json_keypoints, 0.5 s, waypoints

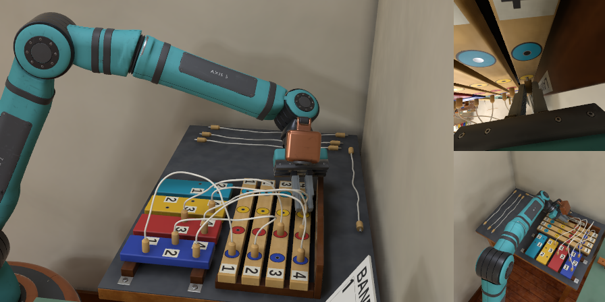R 666 -534 61, -39 -69 -60, 87 -49 0, 13. Base. Camera 47 -1277 642, 46 78 -43, 86 -51 0
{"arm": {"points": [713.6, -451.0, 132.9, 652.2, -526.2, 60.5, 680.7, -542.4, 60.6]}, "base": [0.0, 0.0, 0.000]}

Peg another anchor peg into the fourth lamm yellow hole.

{"arm": {"points": [717.0, -445.1, 133.3, 661.5, -522.0, 59.1, 678.9, -531.9, 59.1]}, "base": [0.4, 0.4, 0.000]}
